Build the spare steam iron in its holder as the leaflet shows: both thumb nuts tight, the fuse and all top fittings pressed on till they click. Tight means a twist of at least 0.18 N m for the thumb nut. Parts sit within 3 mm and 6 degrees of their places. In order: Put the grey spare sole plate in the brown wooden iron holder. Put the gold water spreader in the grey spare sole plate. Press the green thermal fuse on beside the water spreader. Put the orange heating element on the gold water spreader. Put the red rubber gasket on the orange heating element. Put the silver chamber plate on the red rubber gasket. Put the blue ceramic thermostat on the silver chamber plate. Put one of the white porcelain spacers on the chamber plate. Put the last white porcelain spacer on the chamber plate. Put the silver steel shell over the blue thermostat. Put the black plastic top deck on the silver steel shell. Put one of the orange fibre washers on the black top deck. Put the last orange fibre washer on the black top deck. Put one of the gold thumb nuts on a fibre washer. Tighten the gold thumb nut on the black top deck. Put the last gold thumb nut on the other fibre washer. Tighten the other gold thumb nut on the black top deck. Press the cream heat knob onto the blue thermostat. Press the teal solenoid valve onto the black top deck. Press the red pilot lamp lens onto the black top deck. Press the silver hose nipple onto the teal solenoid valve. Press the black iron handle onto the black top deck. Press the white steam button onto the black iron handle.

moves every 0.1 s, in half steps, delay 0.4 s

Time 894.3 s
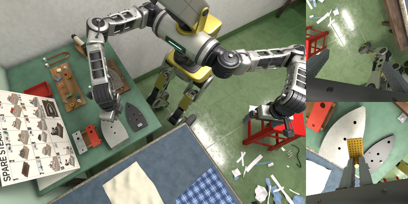C564 R453682318500600500519500598009e440625389 L610681310500600500401500515110e645644371

hold
hold
hold
hold
hold
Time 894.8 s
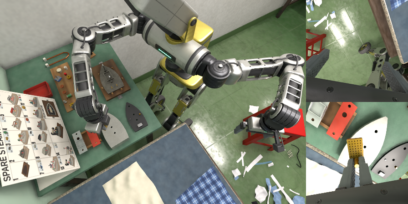C564 R442683307501600500519500598009e429625378 L599681299500600500401500516110e634644360

hold
R498500513500488500500
R495500530500476500500
R490498553500460500500
R488496572500442500500
R484496589500428500500
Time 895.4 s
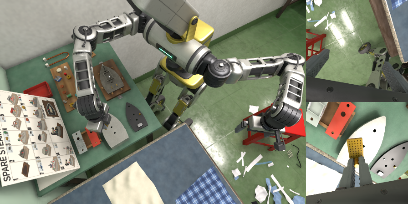C564 R443683308500600500519500598009e429625379 L600681300500600500401500516110e635644360

R484496597501422499500
R483498601501420499500
R483498601501418499500
R483498601501418501500
R483498601501418501500
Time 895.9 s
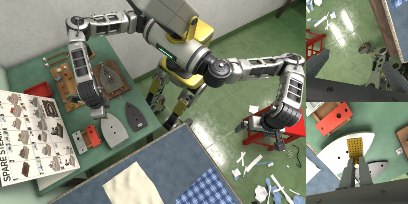C564 R440682324500600499474501597009e419624393 L600681300500600500401500516110e635644360

R483496601501418499500
R483496601501418499500e492514603
R481500603503418500500
R483500601503418500500
R483506601501418499500
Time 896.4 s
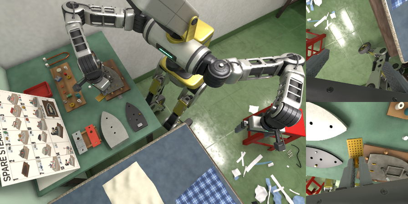C564 R436682349500600499418500557009e409627419 L600681300500600500401500516110e635644360

R484512597501420499500
R486524584501432499500
R488534563500448500500
R493550537500470500500
R497560514501488501500
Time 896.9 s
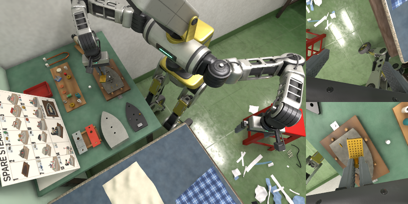C564 R431682379500600500403500475009e410633448 L600681300500600500401500516110e635644360

R500554503
R500540500
R500522500
hold
hold
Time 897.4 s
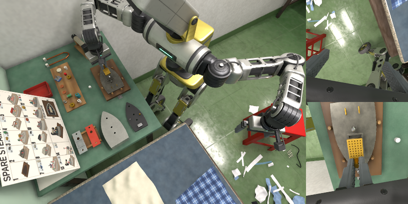C564 R428691394500600500421500439009e415642465 L600681300500600500401500516110e635644360

hold
R500500500506500497500
R499500501516500493500
R497500500522500491500e480488458
R499502499523502489500
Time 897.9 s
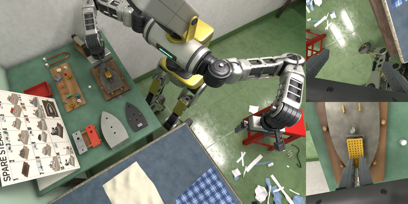C564 R428699394500600500421500438009e415643465 L600681300500600500401500516110e635644360

R500502500519502494500
R500504500
R500506500501500499500
R500506500
R500504497
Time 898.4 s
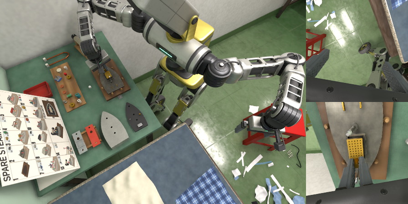C564 R428699394507598516421515440009e412641457 L600681300500600500401500516110e635644360

R499502496499500501500
R499502496493500504500
R500504500489498505500
R500506500486498505500
R501506501486500505500
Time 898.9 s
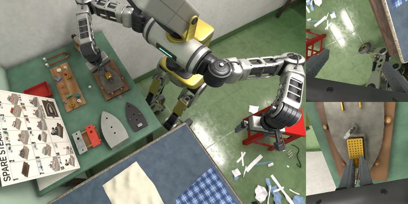C564 R428700394507598518421517441009e411641454 L600681300500600500401500516110e635644360

R501506501486500505500
R501506501486500505500
R501506501487500504500
R501508501
R500510500
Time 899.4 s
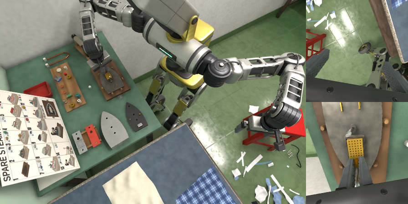C564 R428702393502600507421506439009e413642460 L600681300500600500401500516110e635644360

R500508500
R500506500
R500508500
R500510500
R500500500
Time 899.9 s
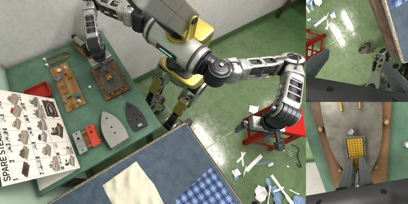C564 R428704394500600500421500438009e415644465 L600681300500600500401500516110e635644360

hold
hold
hold
hold
hold
R501500501500500500515
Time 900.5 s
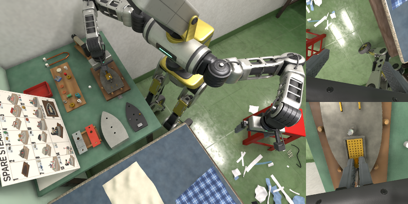C564 R428704394500600500421500438009e415644465 L600681300500600500401500516110e635644360

R501500501500500500509
R500500500
hold
R500498500
R500490500
R500476500
R500456500
R496436496500496500500
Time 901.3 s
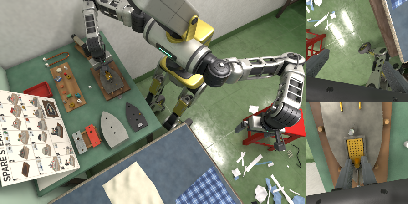C564 R428704394500600500421500438018e415644465 L600681300500600500401500516110e635644360

R488422490500488500500
R475420482501478499500
R457438472501464499500
R442464458500450500500
R425492447500438500500e480484450
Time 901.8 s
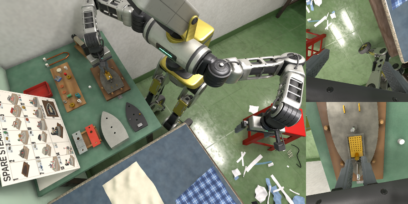C564 R428695394500600500422500437018e416642465 L600681300500600500401500516110e635644360

R413514439500428500500
R409530438499424501500
R410540439499424501500
R411544438499424501500
R413544439500426503500
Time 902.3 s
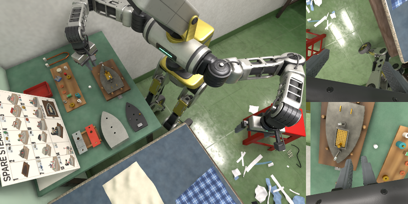C564 R417681386501600500446500416018e411637455 L600681300500600500401500516110e635644360

R421540445500432503500
R436534455499444501500
R453524467499460501500
R470516479499474501500
R486508491
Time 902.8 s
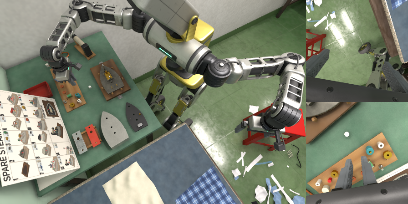C564 R390691367501600500521500402018e407639437 L600681300500600500401500516110e635644360

hold
hold
R499516501501500501507
R497534500
R499550499
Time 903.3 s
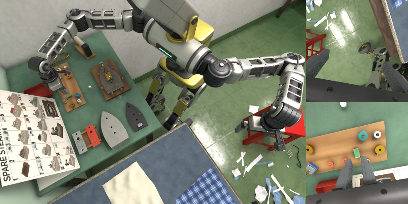C564 R379696359501600500552500415018e406642426 L600681300500600500401500516110e635644360

R500556500
R501546501
R499532501
R500516500
hold
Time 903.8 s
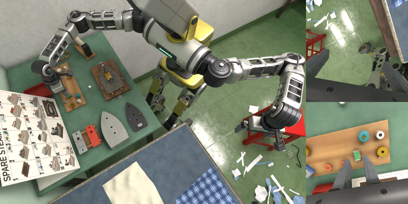C564 R379703359500600501552501415025e406644426 L600681300500600500401500516110e635644360

hold
hold
R499498499499500501474
hold
R500500500
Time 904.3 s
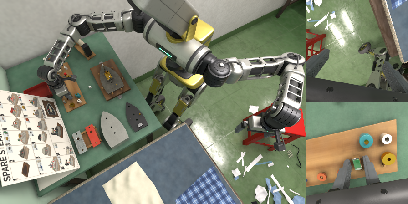C564 R379711359500600501552501415025e406647425 L600681300500600500401500516110e635644360

hold
R500494500
R500484500e499486499
R503468500
R510456502
R531448507
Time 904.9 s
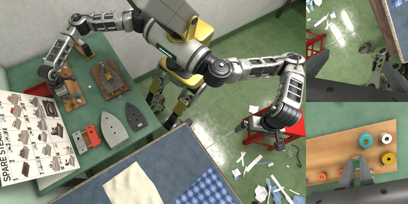C564 R379710359499600500552500415012e406647426 L600681300500600500401500516110e635644360

R562446513
R589450518
R605454522
R612456523
R617460525
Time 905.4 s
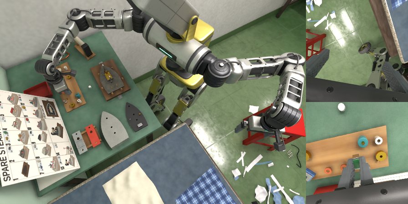C564 R384700360499600500552500415012e406643428 L600681300500600500401500516110e635644360

R621466524e504480516
R621474524
R612490523
R598512520500502497500
R576538514
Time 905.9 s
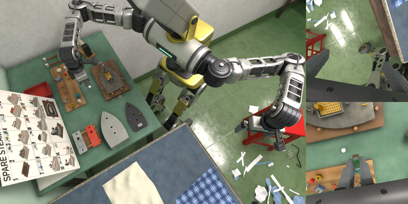C564 R413687367498600500552500415012e407638438 L600681300500600500401500516110e635644360

R549562509
R525566504
R510554502
R503534500
R500516500
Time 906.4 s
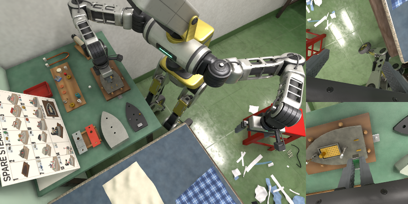C564 R438689372499600500551500414012e407637437 L600681300500600500401500516110e635644360

hold
hold
hold
R499502501498500504500
R497504500495500510500
